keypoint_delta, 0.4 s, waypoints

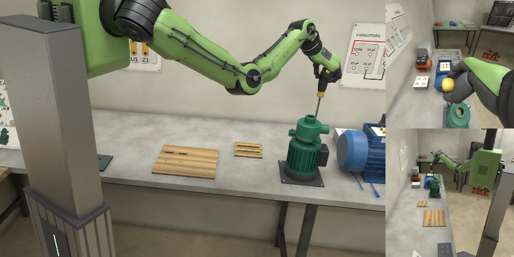R 479 382 1163, 14 86 48, 90 9 -43, 26, tips 14 25 124, 24 66 125, 6 67 125, -10 42 56. Base. Camera 767, 1 46 89, 100 -2 0

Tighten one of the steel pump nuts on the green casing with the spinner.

R488510492537483516508480526t504521494i499492498m500490497r500500500 B500500500
